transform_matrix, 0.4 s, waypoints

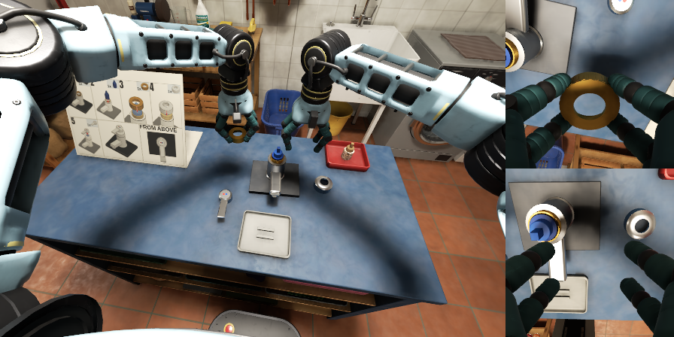R 546 -55 1048, 1 0 -100, 5 -100 0, 57, tips 18 -36 131, 19 36 132, -19 36 131, -19 -36 131. L 554 122 1044, -1 0 -100, -25 97 1, 28, tips 19 22 129, 19 -23 130, -19 -21 130, -19 21 130. Base. Head 9 51. Camera 130 13 1433, 62 10 -78, 16 -99 0
right matrix: 0.999 0.047 0.008 0.546 0.047 -0.999 0.000 -0.055 0.008 0.000 -1.000 1.048; gripper: 0.057; thumb: 0.018 -0.036 0.131; index: 0.019 0.036 0.132; middle: -0.019 0.036 0.131; ring: -0.019 -0.036 0.131
left matrix: -0.969 -0.245 -0.009 0.554 -0.245 0.969 0.004 0.122 0.008 0.006 -1.000 1.044; gripper: 0.028; thumb: 0.019 0.022 0.129; index: 0.019 -0.023 0.130; middle: -0.019 -0.021 0.130; ring: -0.019 0.021 0.130
base: 0.000 0.000 0.000
head: 0.156 0.889

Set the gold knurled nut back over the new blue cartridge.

right matrix: 0.999 0.047 -0.002 0.549 0.047 -0.999 -0.001 -0.177 -0.002 0.001 -1.000 1.043; gripper: 0.058; thumb: 0.018 -0.037 0.131; index: 0.019 0.037 0.132; middle: -0.019 0.037 0.131; ring: -0.019 -0.037 0.131
left matrix: -0.970 -0.244 -0.005 0.560 -0.244 0.970 0.002 0.015 0.005 0.003 -1.000 1.030; gripper: 0.013; thumb: 0.017 -0.004 0.118; index: 0.024 0.019 0.103; middle: -0.014 0.018 0.106; ring: -0.014 -0.018 0.107
